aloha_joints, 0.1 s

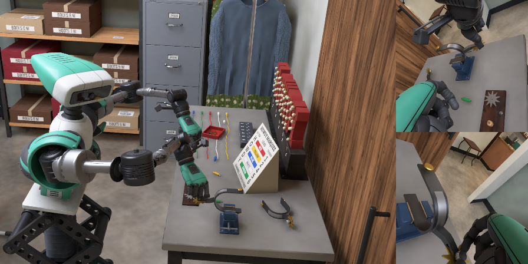R joints 112 28 -105 105 69 -106 130, 509 -117 110, 5 -6 -100, 55 -83 7, 5, tips 18 33 106, 19 60 108, 6 45 62, -10 43 56, -22 42 51. L joints 94 64 -72 117 96 -67 -1, 461 136 177, -1 0 -100, -58 82 1, 34, tips 15 -13 109, 15 -81 110, 6 -43 74, -10 -40 66, -21 -39 60. Torso joints 235. Base. Camera 439 -1521 1033, 4 91 -42, 100 -2 5
[1.645, 1.109, -1.261, 2.048, 1.675, -1.170, -0.010, 0.36, 0.015, -0.013, 0.109, 0.015, -0.081, 0.110, 0.006, -0.043, 0.074, -0.010, -0.040, 0.066, -0.021, -0.039, 0.060, 1.963, 0.482, -1.834, 1.826, 1.210, -1.848, 2.261, 0.05, 0.018, 0.033, 0.106, 0.019, 0.060, 0.108, 0.006, 0.045, 0.062, -0.010, 0.043, 0.056, -0.022, 0.042, 0.051, 0.235, 0.000, 0.000, 0.000]

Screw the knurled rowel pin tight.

[1.646, 1.108, -1.260, 2.048, 1.676, -1.171, -0.009, 0.36, 0.015, -0.013, 0.110, 0.015, -0.081, 0.111, 0.006, -0.043, 0.074, -0.010, -0.041, 0.065, -0.021, -0.039, 0.059, 2.019, 0.639, -1.885, 2.014, 1.058, -1.595, 1.939, 0.08, 0.018, 0.030, 0.107, 0.019, 0.062, 0.108, 0.007, 0.045, 0.062, -0.010, 0.043, 0.056, -0.022, 0.042, 0.051, 0.235, 0.000, 0.000, 0.000]
